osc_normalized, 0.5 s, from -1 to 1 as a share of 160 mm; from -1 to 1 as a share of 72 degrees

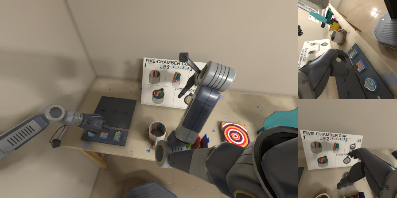R 456 -281 1096, 27 25 -93, 64 -77 -2, 96, tips 15 -12 123, 21 106 124, 4 106 125, -13 107 122, -28 104 102. L 466 148 899, 34 -6 -94, 36 93 8, 36, tips 41 -37 123, 25 -92 126, 7 -82 129, -10 -39 76, -21 -38 63. Base. Camera 107 -18 1516, 61 -16 -78, -25 -97 0

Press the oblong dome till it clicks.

[0.000, 0.000, 0.000, 0.000, 0.000, 0.000, -1.00, 0.000, 0.000, 0.000, 0.000, 0.000, 0.000, 0.000, 0.000, 0.000, 0.000, 0.000, 0.000, 0.000, 0.000, 0.000, 0.000, 0.000, 0.000, 0.000, 0.000, 0.000, 0.46, -0.015, -0.270, -0.224, -0.010, -0.121, -0.090, -0.013, -0.282, -0.123, -0.038, -0.592, -0.010, -0.129, -0.496, 0.113, 0.000, 0.000, 0.000]
